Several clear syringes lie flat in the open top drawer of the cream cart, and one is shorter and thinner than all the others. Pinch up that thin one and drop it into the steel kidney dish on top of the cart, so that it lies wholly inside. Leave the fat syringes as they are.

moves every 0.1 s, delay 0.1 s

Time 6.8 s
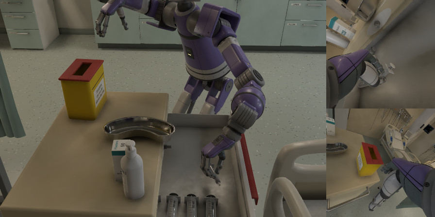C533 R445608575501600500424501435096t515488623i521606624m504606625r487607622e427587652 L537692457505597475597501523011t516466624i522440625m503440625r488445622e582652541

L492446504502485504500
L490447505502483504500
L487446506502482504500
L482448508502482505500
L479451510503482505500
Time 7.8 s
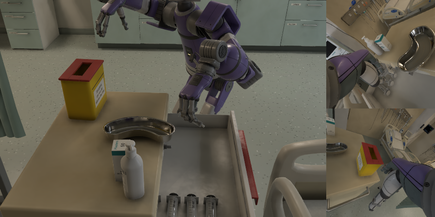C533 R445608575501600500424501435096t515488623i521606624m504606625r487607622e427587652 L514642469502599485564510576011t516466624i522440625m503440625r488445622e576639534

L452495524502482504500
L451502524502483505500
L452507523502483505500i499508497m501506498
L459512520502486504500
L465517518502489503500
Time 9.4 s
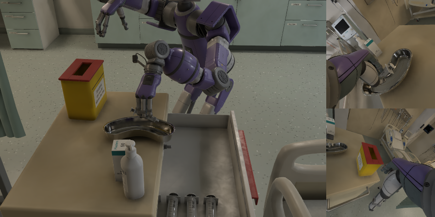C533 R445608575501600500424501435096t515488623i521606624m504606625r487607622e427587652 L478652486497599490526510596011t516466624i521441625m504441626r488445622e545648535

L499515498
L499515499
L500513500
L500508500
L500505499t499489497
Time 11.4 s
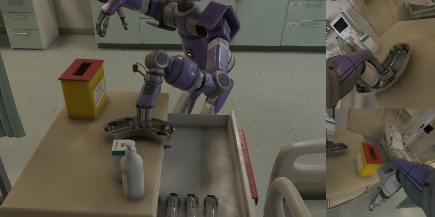C533 R445608575501600500424501435096t515488623i521606624m504606625r487607622e427587652 L477661485497599490526510596022t515472624i521435625m504434625r488434622e547652537

L500484500
L501475500
L505466502500502499500
L511459505501506499500
L518458508502509499500e509479491
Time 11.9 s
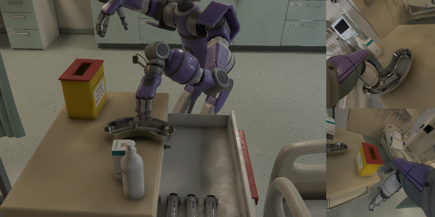C533 R445608575501600500424501435096t515488623i521606624m504606625r487607622e427587652 L478650486497599490528510596023t515472624i521435625m504434625r488433622e545647535

L525463511502510499500
L529471512502509499500
L527479512502507500500e525488495
L523485510501506500500e528486496
L520488508501505499500e526485497
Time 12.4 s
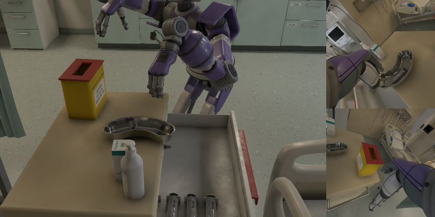C533 R445608575501600500424501435096t515488623i521606624m504606625r487607622e427587652 L491632492497600493543507590023t515472624i521435625m504434625r488433622e554639531

L514492506501503499500e521487498
L508495504501502500500e514491499
L504497502e508496500
Le503498500
hold
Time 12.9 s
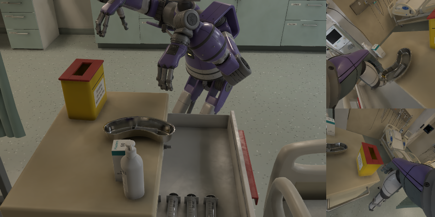C533 R445608575501600500424501435096t515488623i521606624m504606625r487607622e427587652 L498628495497600494548506588023t515472624i521435625m504434625r488433622e564633530

hold
hold
hold
hold
hold
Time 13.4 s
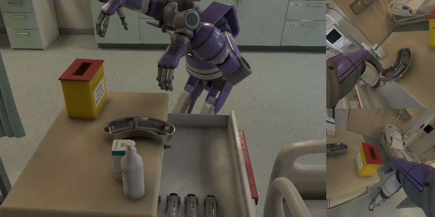C533 R445608575501600500424501435096t515488623i521606624m504606625r487607622e427587652 L498628495497600494548506588023t515472624i521435625m504434625r488433622e564633530

hold
hold
hold
hold
hold
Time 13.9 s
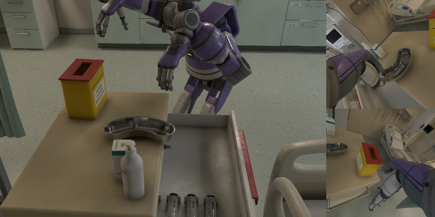C533 R445608575501600500424501435096t515488623i521606624m504606625r487607622e427587652 L498628495497600494548506588023t515472624i521435625m504434625r488433622e564633530

done
